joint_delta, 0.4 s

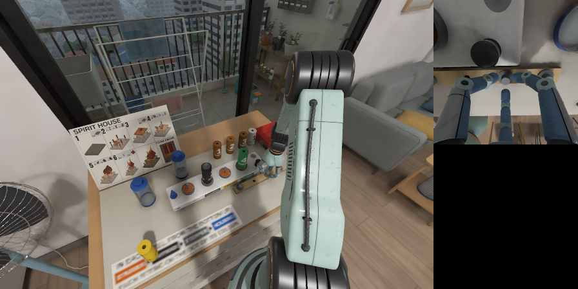R joints 49 39 112 10 26 74, 288 -351 46, 0 0 -100, -66 -75 0, 30, tips 0 -23 146, 20 12 146, -20 11 146. Torso joints 305. Base. Camera 35 160 749, 56 -43 -71, -61 -79 0

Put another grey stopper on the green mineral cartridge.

R500507500502493497499t500502500i498499500m502499500 B500500500
